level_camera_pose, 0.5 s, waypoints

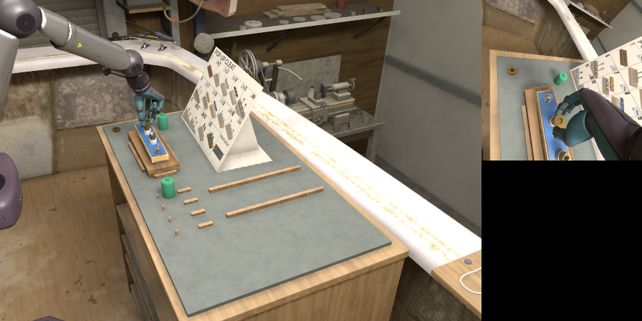R -310 672 1354, -7 98 -17, 34 19 92, 20, tips 14 27 125, 24 61 125, 7 63 125, -10 41 58, -21 39 53. Base. Camera 792, 0 52 85, 100 0 0
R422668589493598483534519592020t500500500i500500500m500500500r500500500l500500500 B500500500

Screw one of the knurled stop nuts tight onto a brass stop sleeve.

R423668588482598500598518501005t504513497i498493498m500494498r499502498
